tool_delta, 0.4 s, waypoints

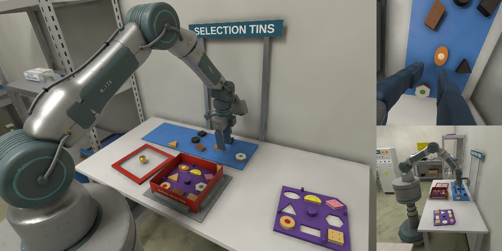R 105 556 839, 6 100 8, 59 -10 80, 35. Base. Camera 611, -5 48 88, 99 11 0

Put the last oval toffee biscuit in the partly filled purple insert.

R536510505500500501500 B500500500
